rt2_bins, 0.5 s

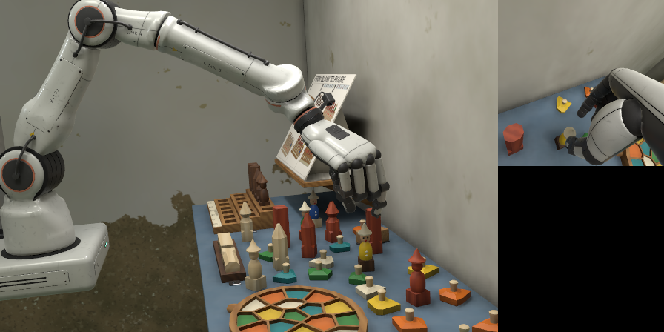R 751 -192 136, 16 10 -98, 57 -82 1, 24, tips 21 35 176, 22 98 178, 9 62 105, -14 57 94, -30 55 84. Base. Camera 398 -1310 433, 11 98 -17, 99 -12 -8

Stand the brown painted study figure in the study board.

0 129 127 128 127 129 197 210 128 128 128 128 128 128 128 128 128 128 128 128 128 128 128 128 128 128
